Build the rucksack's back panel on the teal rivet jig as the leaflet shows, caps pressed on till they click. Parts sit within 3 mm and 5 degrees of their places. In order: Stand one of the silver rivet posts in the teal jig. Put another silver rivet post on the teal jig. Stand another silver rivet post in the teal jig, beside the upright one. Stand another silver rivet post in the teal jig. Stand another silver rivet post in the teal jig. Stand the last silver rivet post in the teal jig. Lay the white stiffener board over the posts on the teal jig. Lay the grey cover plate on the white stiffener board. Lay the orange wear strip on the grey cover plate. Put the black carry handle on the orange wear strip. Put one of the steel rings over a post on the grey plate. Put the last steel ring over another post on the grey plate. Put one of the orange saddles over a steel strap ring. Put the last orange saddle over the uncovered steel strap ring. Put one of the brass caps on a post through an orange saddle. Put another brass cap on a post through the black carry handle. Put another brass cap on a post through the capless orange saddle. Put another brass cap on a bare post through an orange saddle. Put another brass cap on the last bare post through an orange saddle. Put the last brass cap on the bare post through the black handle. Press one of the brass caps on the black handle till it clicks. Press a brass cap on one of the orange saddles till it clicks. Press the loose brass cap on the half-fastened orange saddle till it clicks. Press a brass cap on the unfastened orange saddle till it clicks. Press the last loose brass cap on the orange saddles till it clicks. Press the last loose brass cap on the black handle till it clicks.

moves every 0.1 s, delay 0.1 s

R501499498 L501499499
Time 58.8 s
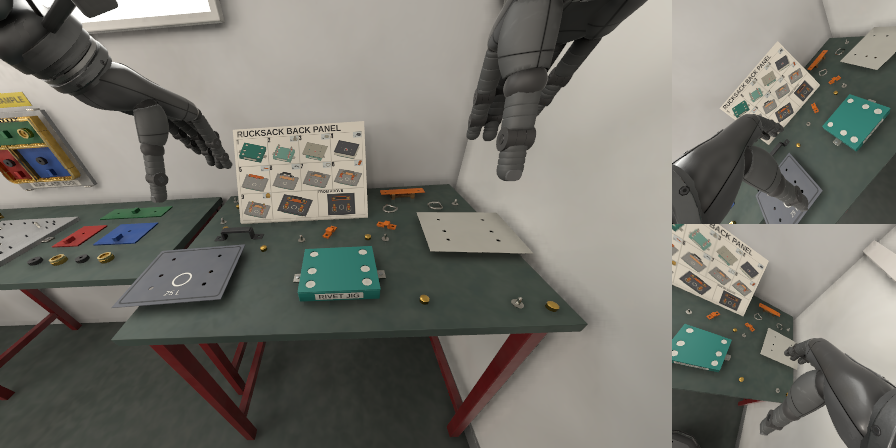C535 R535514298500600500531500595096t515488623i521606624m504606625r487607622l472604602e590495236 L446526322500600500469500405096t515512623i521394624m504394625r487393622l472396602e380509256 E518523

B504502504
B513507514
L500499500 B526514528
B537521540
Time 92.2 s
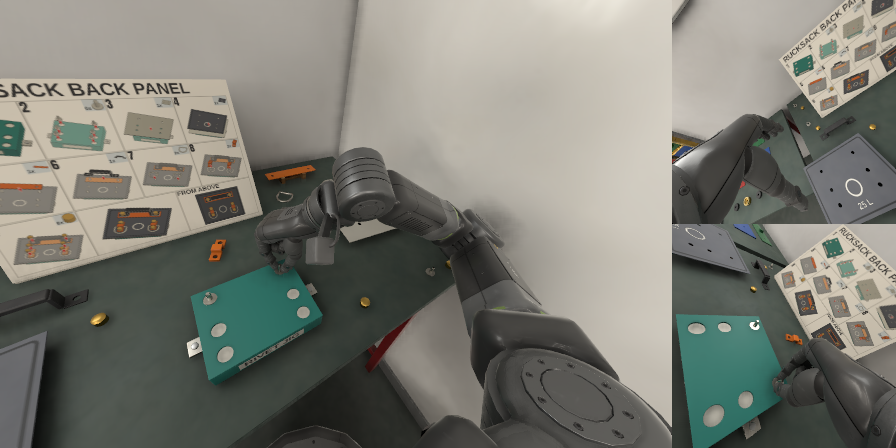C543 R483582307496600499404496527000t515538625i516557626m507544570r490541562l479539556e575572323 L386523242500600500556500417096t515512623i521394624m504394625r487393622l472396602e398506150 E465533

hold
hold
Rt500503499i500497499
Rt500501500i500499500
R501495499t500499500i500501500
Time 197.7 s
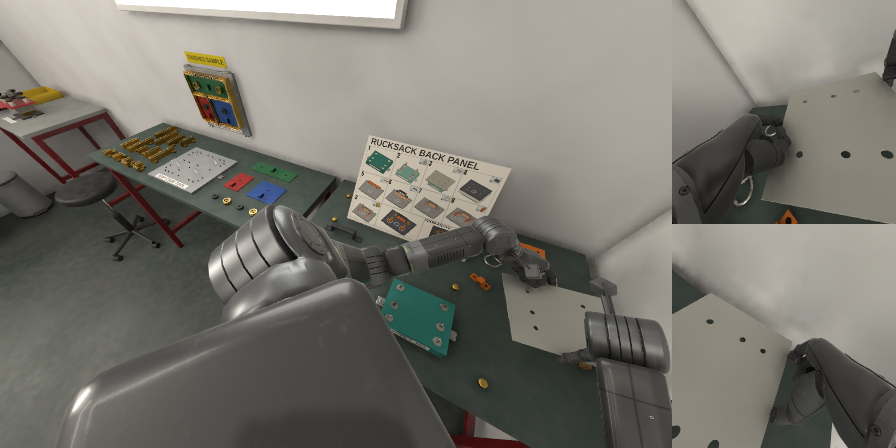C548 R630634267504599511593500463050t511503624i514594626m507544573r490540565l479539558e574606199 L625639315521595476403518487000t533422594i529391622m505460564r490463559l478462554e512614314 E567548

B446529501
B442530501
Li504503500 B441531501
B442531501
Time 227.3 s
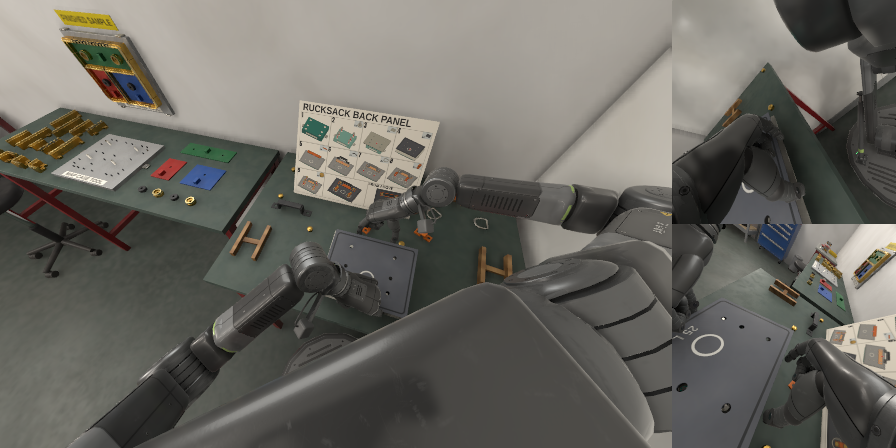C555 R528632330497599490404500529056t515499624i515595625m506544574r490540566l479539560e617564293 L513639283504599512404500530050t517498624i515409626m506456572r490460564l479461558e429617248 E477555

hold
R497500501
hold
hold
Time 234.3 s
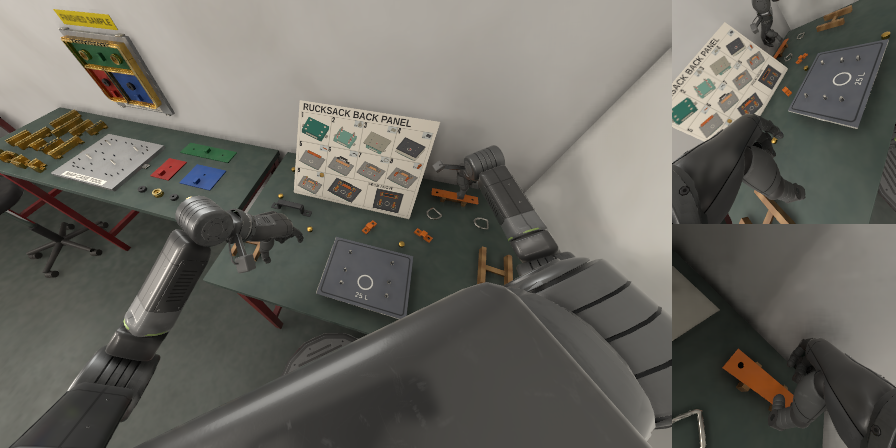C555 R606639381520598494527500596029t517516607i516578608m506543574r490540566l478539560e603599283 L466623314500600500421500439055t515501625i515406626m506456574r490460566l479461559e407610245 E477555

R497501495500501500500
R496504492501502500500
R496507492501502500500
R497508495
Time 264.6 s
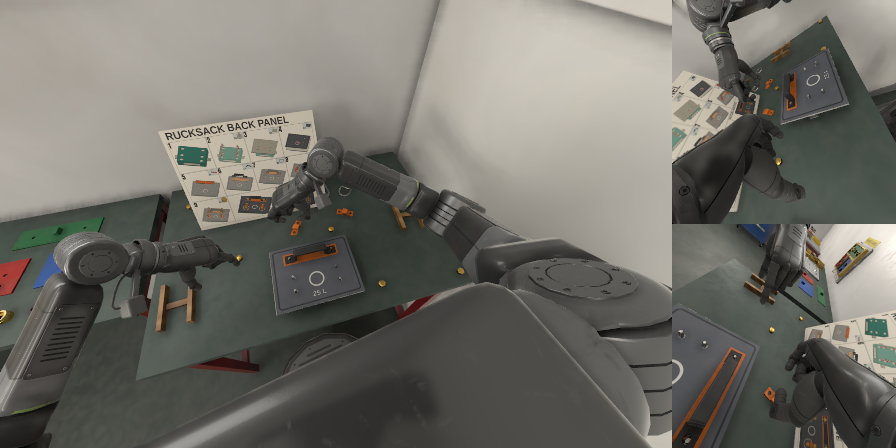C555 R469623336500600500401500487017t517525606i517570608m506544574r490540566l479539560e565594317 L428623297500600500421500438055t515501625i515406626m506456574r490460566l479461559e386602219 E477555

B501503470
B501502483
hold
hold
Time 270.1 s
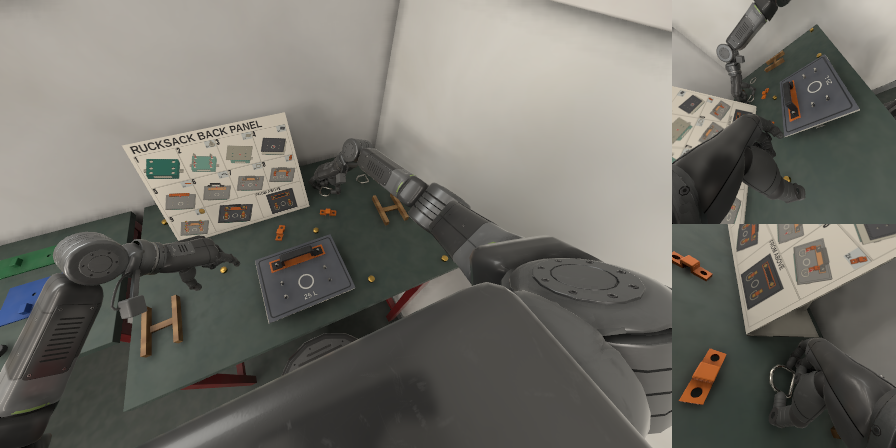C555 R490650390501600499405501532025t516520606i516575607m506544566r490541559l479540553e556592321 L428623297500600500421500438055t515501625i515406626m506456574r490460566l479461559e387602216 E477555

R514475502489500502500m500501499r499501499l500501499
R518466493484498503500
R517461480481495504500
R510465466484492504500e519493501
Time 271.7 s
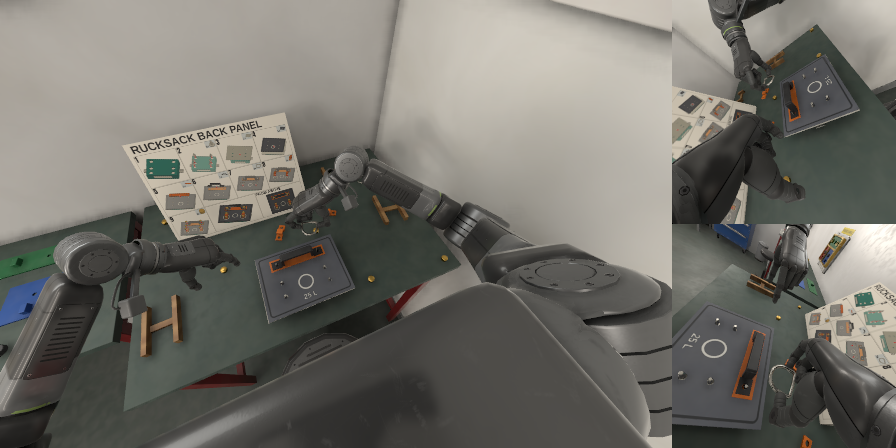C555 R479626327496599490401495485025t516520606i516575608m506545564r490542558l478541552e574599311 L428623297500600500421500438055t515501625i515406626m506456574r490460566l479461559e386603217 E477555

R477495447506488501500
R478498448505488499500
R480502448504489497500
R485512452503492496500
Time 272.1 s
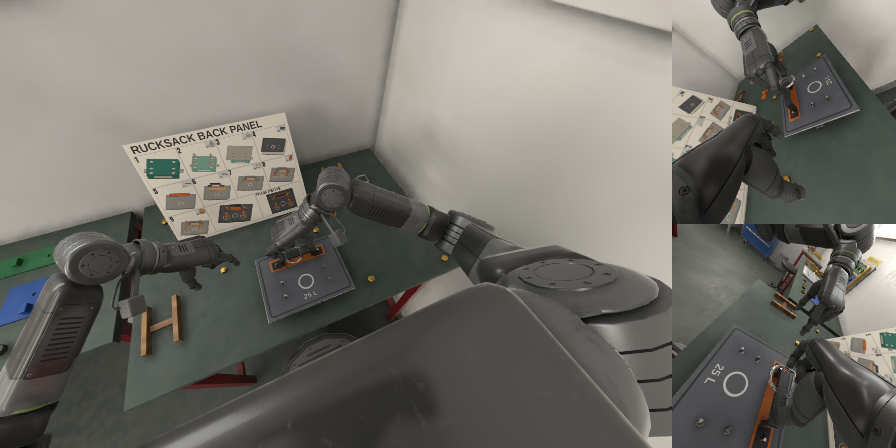C555 R470625307497600498405496468025t516520606i516575608m506545564r490542558l478541552e565603310 L428623298500600500421500438055t515501625i515406626m506456574r490460566l479461559e387603217 E477555

R492521458502495497500
R497522469500497498500
R500517480
R501509491500500500500
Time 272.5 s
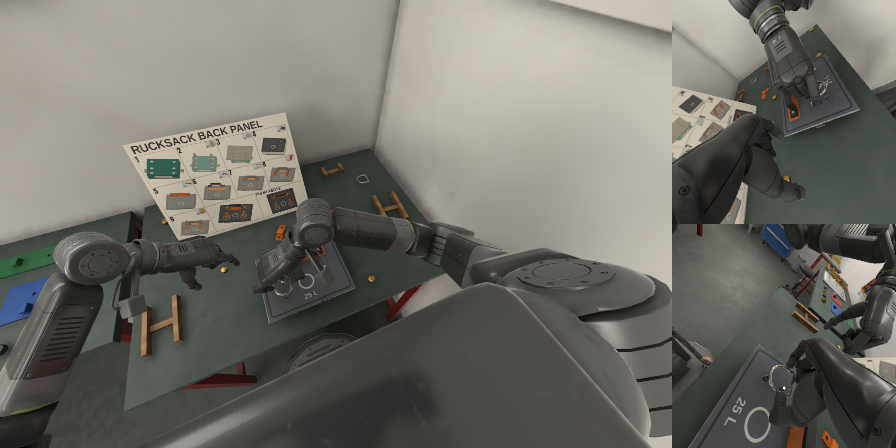C555 R467633292501600500408501462025t516520606i516575608m506545564r490542558l478541552e561607306 L428623298500600500421500438055t515501625i515406626m506456574r490460566l479461559e387603217 E477555

hold
R501500500
hold
hold
hold
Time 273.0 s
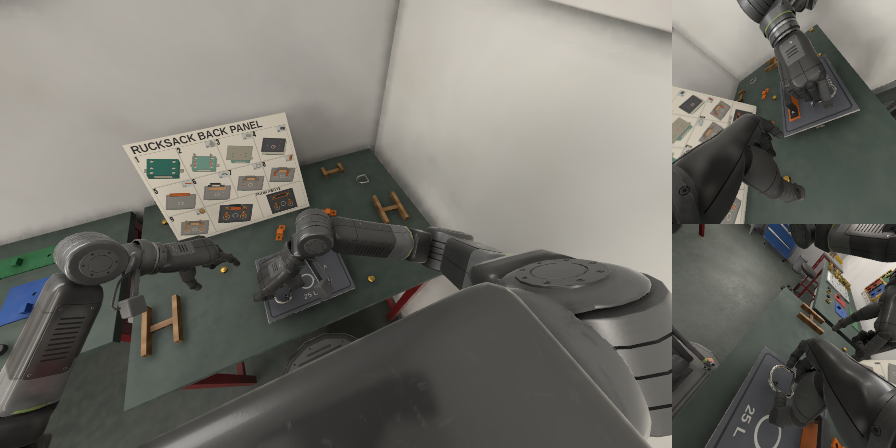C555 R467635290501600501408501462025t516520606i516575608m506545564r490542558l478541552e561608306 L428623298500600500421500438055t515501625i515406626m506456574r490460566l479461559e387603217 E477555

hold
R502503501500502500500
R503508502500503500500
R503511501500503500500
R501510500
R500509500
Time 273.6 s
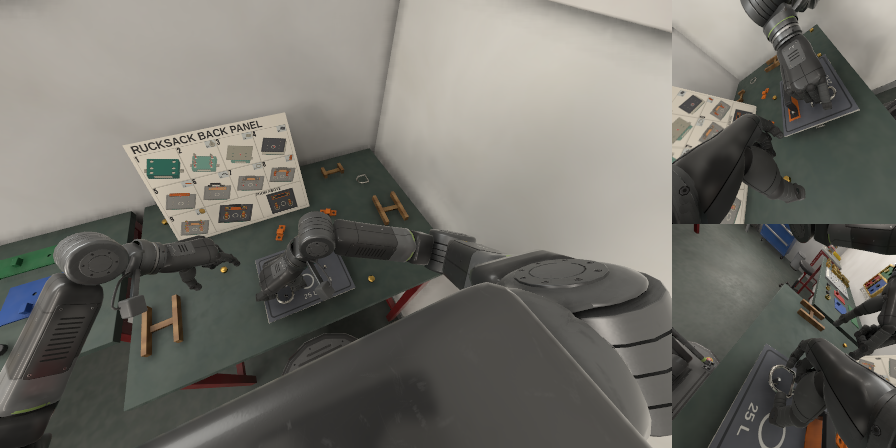C555 R467638290501600500406501465025t516520606i516575608m506545564r490542558l478541552e563609304 L428623298500600500421500438055t515501625i515406626m506456574r490460566l479461559e387603217 E477555

R500507500
R501505500
R501503500
R501502500
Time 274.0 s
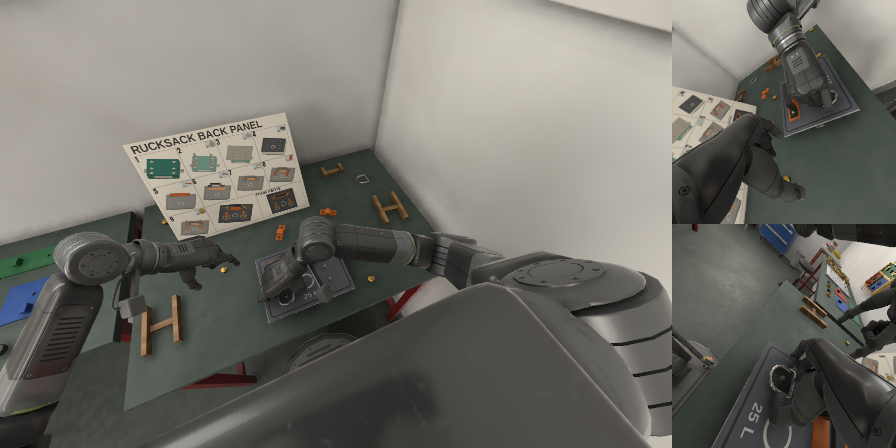C555 R467641291501600501406501465025t516520606i516575608m506545564r490542558l478541552e564610303 L428623298500600500421500438055t515501625i515406626m506456574r490460566l479461559e387603217 E477555

hold
hold
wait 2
Rt500502500i500498500
Rt501500500i500499500
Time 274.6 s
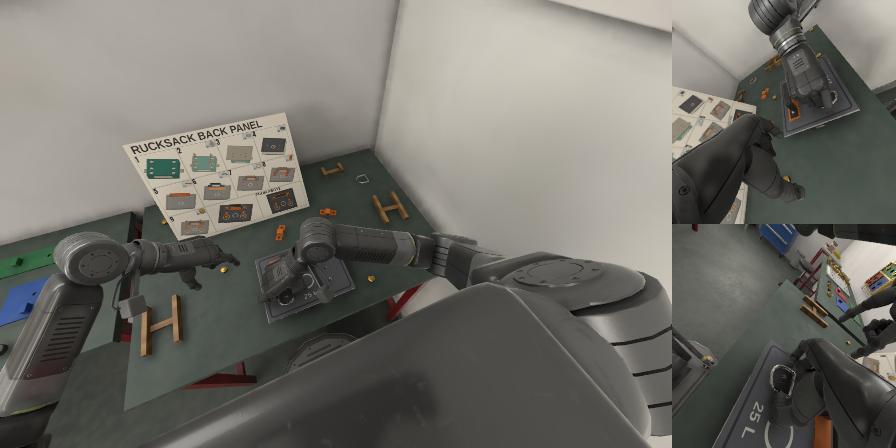C555 R467642291501600501406501465025t516520606i516575607m506545564r490542558l478541552e564610303 L428623298500600500421500438055t515501625i515406626m506456574r490460566l479461559e387603217 E477555

Rt499499500i500501500
Rt499498500i500502500
Rt498497501i500503500
Rt500497502i500503501
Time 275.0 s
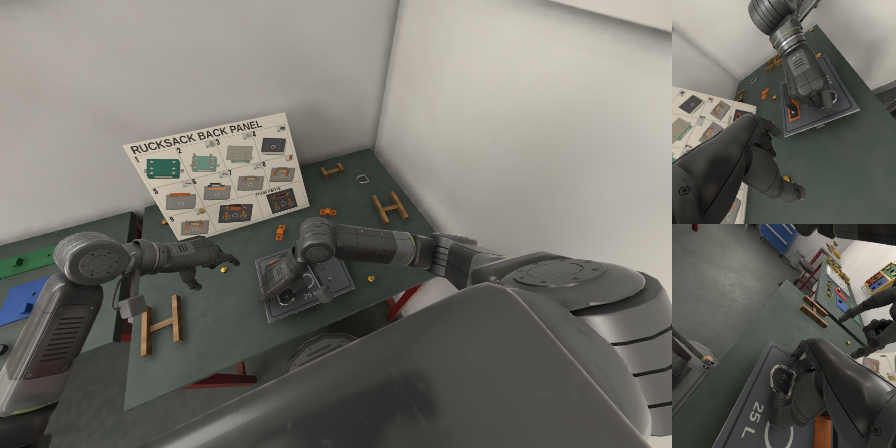C555 R467642291501600501406501465027t515518606i516576608m506545564r490542558l478541552e564610303 L428623298500600500421500438055t515501625i515406626m506456574r490460566l479461559e387603217 E477555

Rt500497502i499504502
hold
Ri499503502
Ri499503502
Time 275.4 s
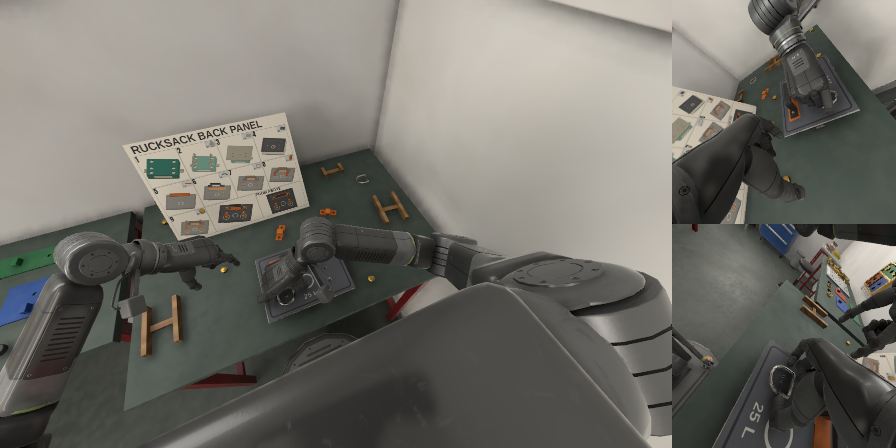C555 R467641291501600501406501465032t515515609i516578609m506545564r490542558l478541552e564610303 L428623298500600500421500438055t515501625i515406626m506456574r490460566l479461559e387603217 E477555

R501498500
R501494500i499503501
R500488500
R500483500i500500499m500499503r500500502l500500502
R500484500i500499499m500499505r500500504l500500503
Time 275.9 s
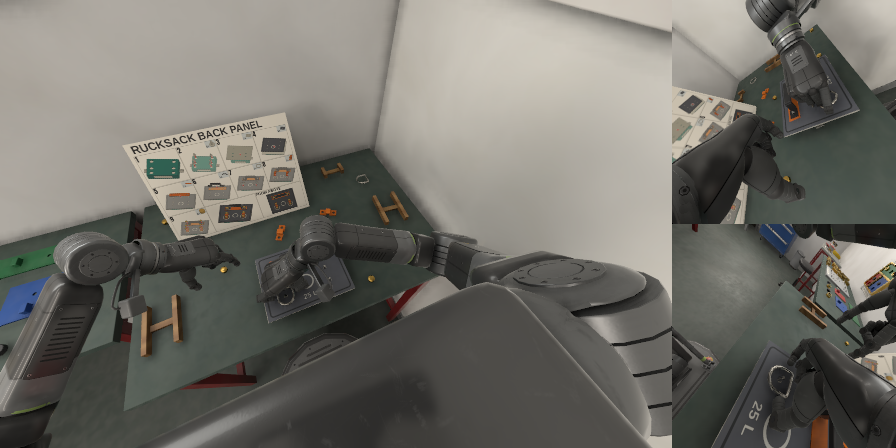C555 R467638291501600501406501465034t515515609i515582610m506545565r490542558l478541552e563609304 L428623298500600500421500438055t515501625i515406626m506456574r490460566l479461559e387603217 E477555

Ri500498500m500499507r500499503l500499503
Rt500499500i500499500m500500506r500500502l501497504
Rm500500504r500500502l501498503
Rm500500502r500500502l501499504
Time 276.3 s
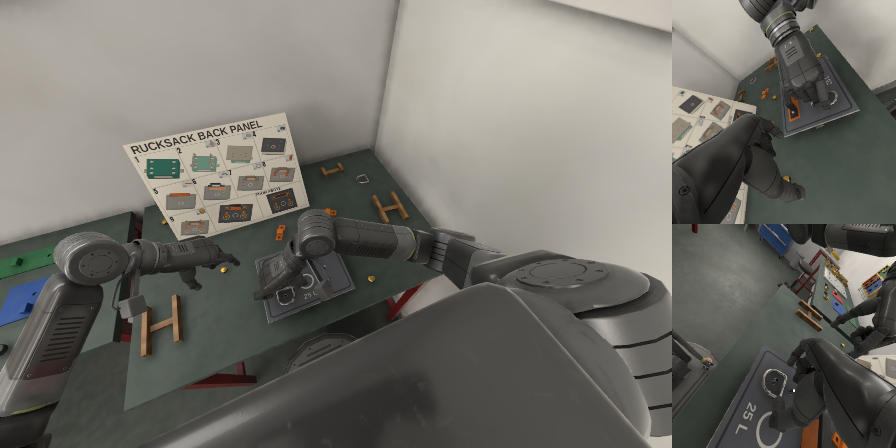C555 R467635291501600501406501465033t515514609i515580610m506543572r490541561l478539556e562608305 L428623298500600500421500438055t515501625i515406626m506456574r490460566l479461559e387603217 E477555

Rm500500501r500500502l501500502
Rm500500501r500500502e497509490
Rr500500502l500500501e494518478
R501499499e491523471
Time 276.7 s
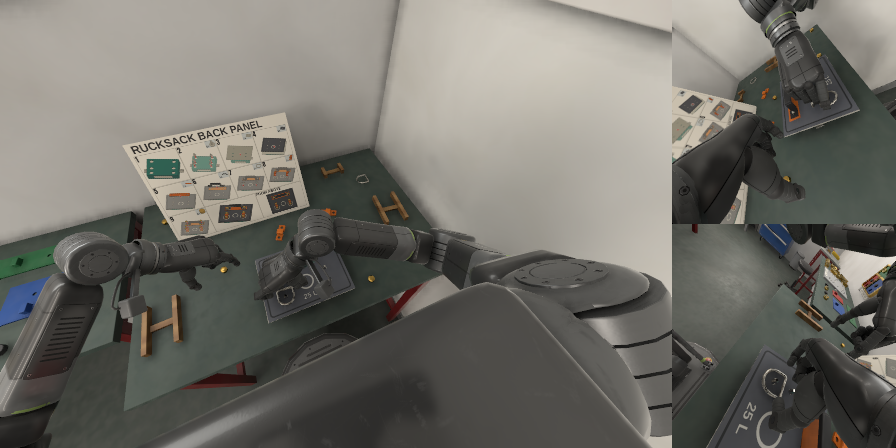C555 R467635291501600500406501465033t515514609i515580610m506543574r490541564l479539559e561611301 L428623297500600500421500438055t515501625i515406626m506456574r490460566l479461559e387603217 E477555

Rr500499501e489522469
Rr500499501e489518472
hold
hold
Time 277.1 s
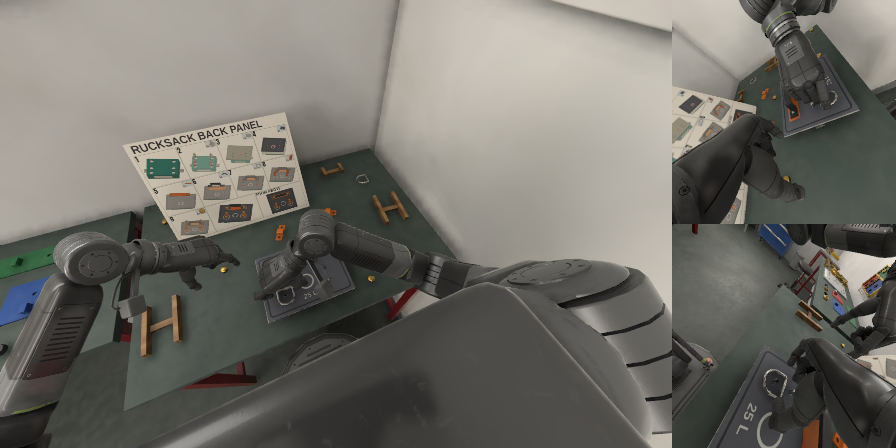C555 R467635291501600500406501465033t515514609i515580610m506543574r490540566l478539560e558618291 L428623298500600500421500438055t515501625i515406626m506456574r490460566l479461559e387603217 E477555

hold
R503492505500502500500
R507484512500504500500
R514481526500510500500e508496507
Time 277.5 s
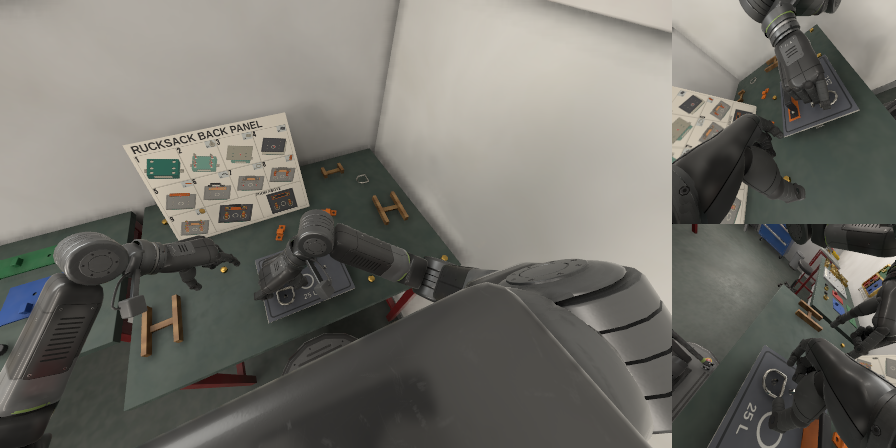C555 R468633292501600501406501467033t515514609i515580610m506543574r490540566l478539560e558618292 L428623298500600500421500438055t515501625i515406626m506456574r490460566l479461559e387603217 E477555

R520485539500515500500e515495506
R524490548500518500500e521494505
R526494551500520500500
R527497552500520500500
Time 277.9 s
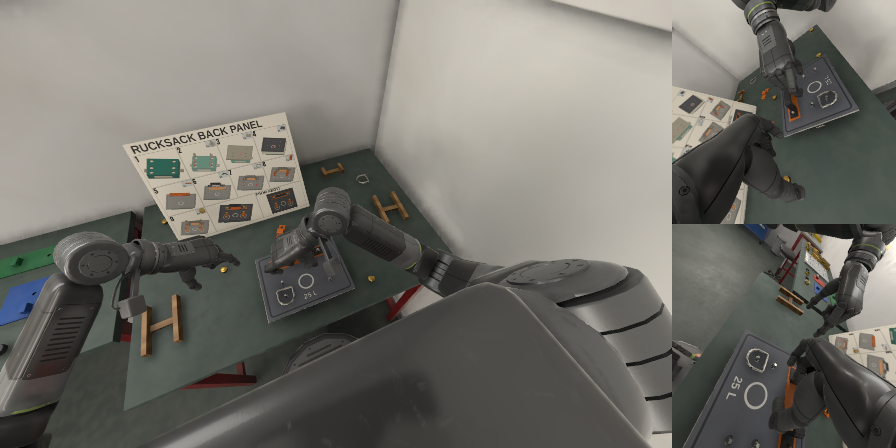C555 R476628308501600500401501487033t515514609i515580610m506543574r490540566l478539560e565615295 L428623298500600500421500438055t515501625i515406626m506456574r490460566l479461559e387602217 E477555

R527499552500520500500
R526500552500520500500
R526501552500520500500
R526502552501520500500
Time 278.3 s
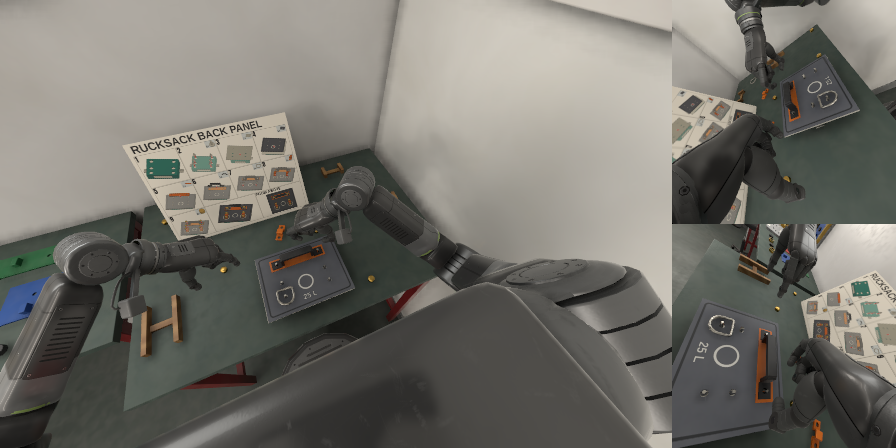C555 R486628328501600499401501515033t515514609i515580610m506543574r490540566l478539560e572612296 L428623298500600500421500438055t515501625i515406626m506456574r490460566l479461559e386603217 E477555

R527502552501520500500
R526503551501520500500e504496503
R526503552501521500500e500497504
R526504551500521499500
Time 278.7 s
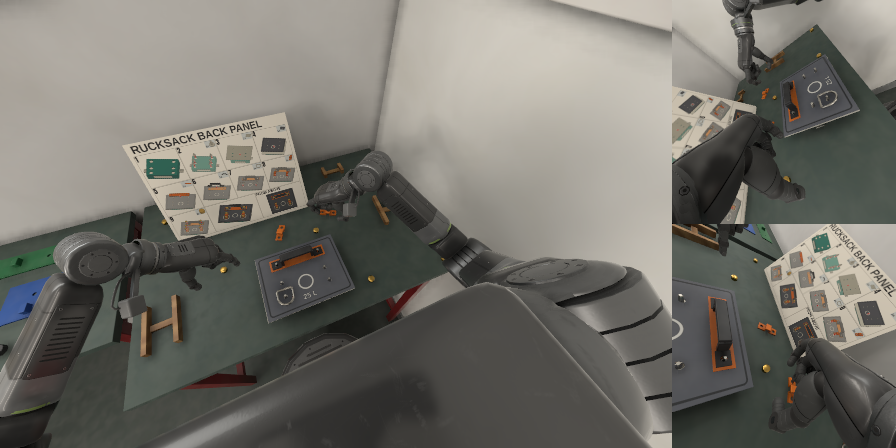C555 R497629350500600499409501542033t515514609i515580610m506543574r490540566l478539560e575610297 L428623297500600500421500438055t515501625i515406626m506456574r490460566l479461559e386603217 E477555

R526504551500520499500
R526505551501520500500
R526506552501520500500
R526506551501520500500
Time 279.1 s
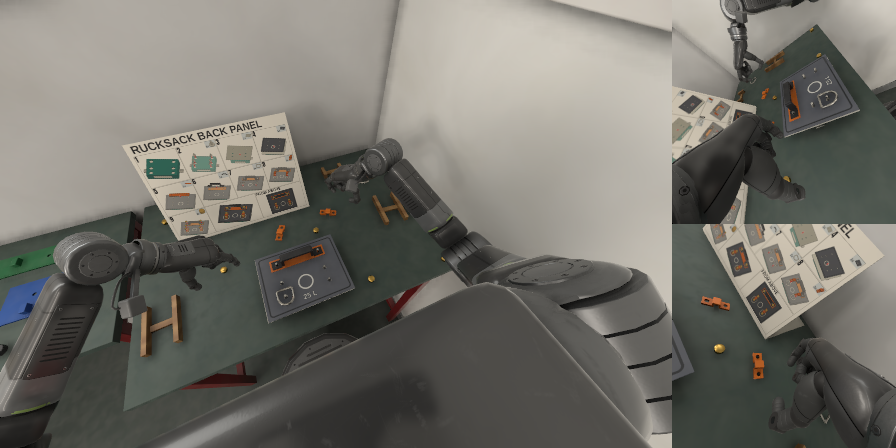C555 R507632370500600499425501566033t515514609i515580610m506543574r490540566l478539560e573608301 L428623297500600500421500438055t515501625i515406626m506456574r490460566l479461559e386603217 E477555

R526507551501520500500
R525508551501520500500
R524510551501520500500
R523513548501519499500
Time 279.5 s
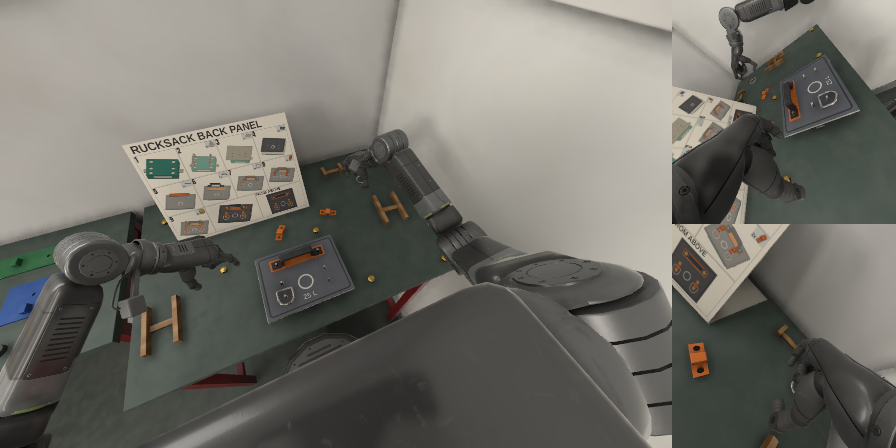C555 R518635391500600499446501584033t515514609i515580610m506543574r490540566l478539560e568604308 L428623297499600500421500438055t515501625i515406626m506456574r490460566l479461559e386603217 E477555

R522516543501517499500
R515518530501512499500
R508517517501507500500
R503510506501503500500
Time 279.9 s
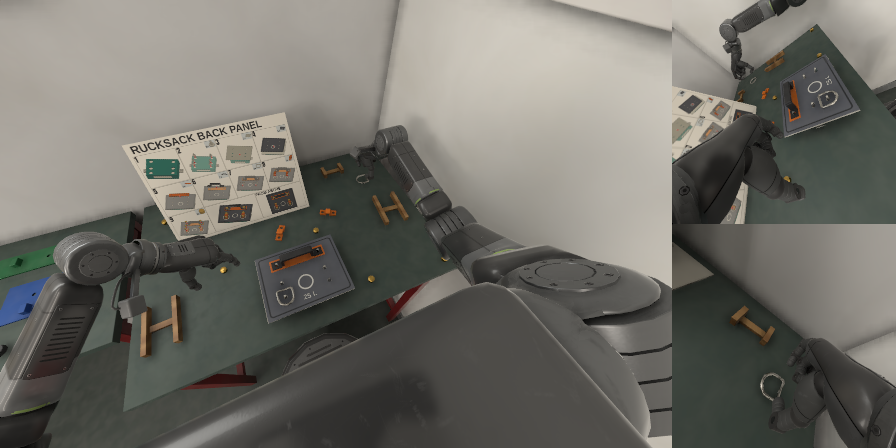C555 R526642406500600498464502593033t515514609i515580610m506543574r490540566l478539560e563600313 L428623297500600500421500438055t515501625i515406626m506456574r490460566l479461559e386602216 E477555

hold
R499499499
R499499499
hold
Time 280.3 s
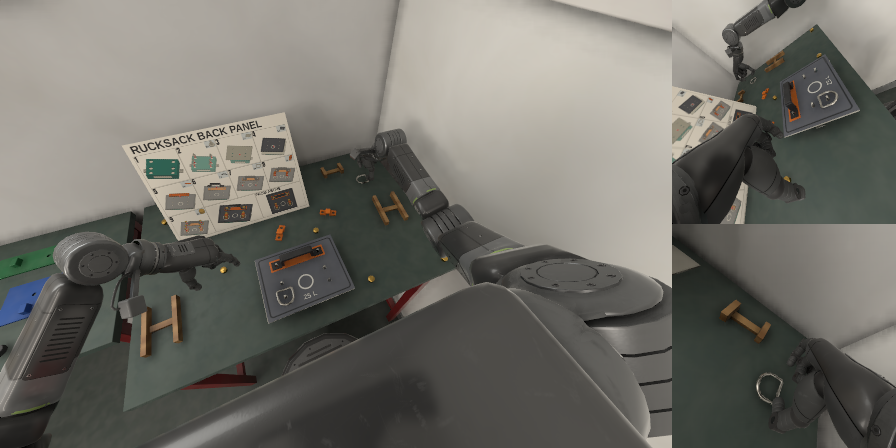C555 R526644408500600499466501594033t515514609i515580610m506543574r490540566l478539560e562600313 L428623297500600500421500438055t515501625i515406626m506456574r490460566l479461559e386603217 E477555

hold
hold
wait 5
R499500495500501500500
R499503492
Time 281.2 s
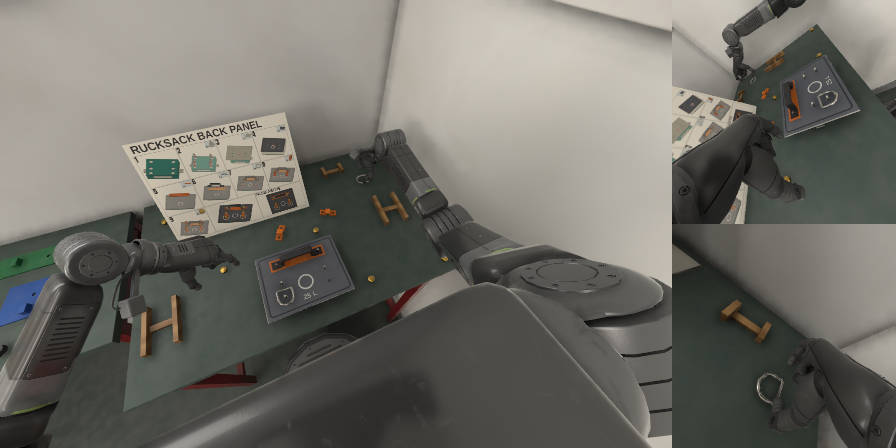C555 R526644408500600499466501594033t515514609i515580610m506543574r490540566l478539560e562601313 L428623297500600500421500438055t515501625i515406626m506456574r490460566l479461559e386602217 E477555

R499506492500501500500
R500508495
R500510497
R501512498
